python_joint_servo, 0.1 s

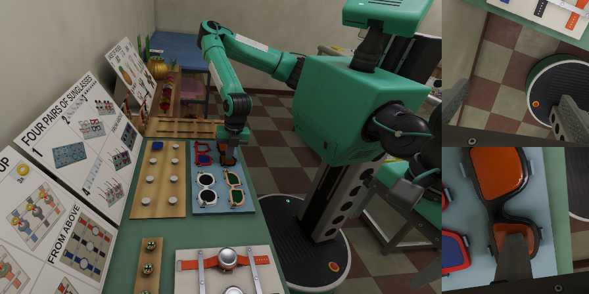R joints 106 25 -113 123 -87 69 16, 426 -55 17, 1 0 -100, -98 20 -1, 0. L joints 19 115 -4 125 118 -90 30, 366 446 223, 0 0 -100, 0 -100 0, 110. Torso joints 477. Base. Camera 710 564 524, -31 -77 -57, -95 30 11
right.servo_j([1.849, 0.436, -1.970, 2.142, -1.510, 1.205, 0.279])
right.gripper.move(0.000)
left.servo_j([0.329, 1.999, -0.067, 2.180, 2.065, -1.563, 0.522])
left.gripper.move(0.110)
torso.move(0.477)
base.move(0.000, 0.000, 0.000)

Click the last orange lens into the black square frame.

right.servo_j([1.841, 0.437, -1.977, 2.140, -1.515, 1.201, 0.277])
left.servo_j([0.323, 2.001, -0.059, 2.176, 2.069, -1.565, 0.520])
torso.move(0.475)
